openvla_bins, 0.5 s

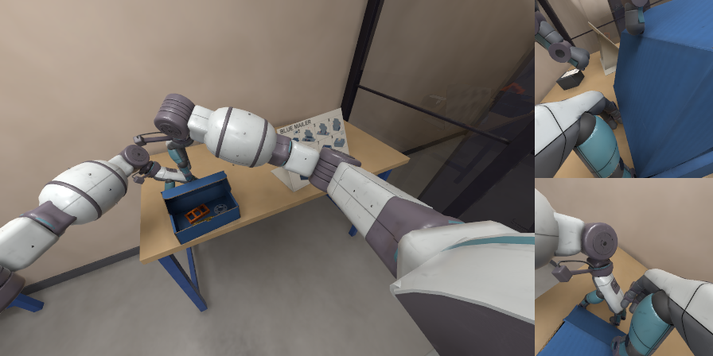R -291 -24 684, 6 80 59, -50 -49 71, 57, tips 21 20 153, 30 97 155, 5 98 155. L -342 89 819, 9 84 54, -84 35 -42, 93, tips 21 -1 153, 29 -115 155, 6 -114 155. Base. Head -25 42. Camera 663, 0 -74 -67

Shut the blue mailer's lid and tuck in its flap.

151 135 82 115 133 121 137 128 124 129 128 128 128 128 128 128 128 128 128 128 128 128 199 128 128 128 128 128 128 128 128 128 128 128 128 128 128
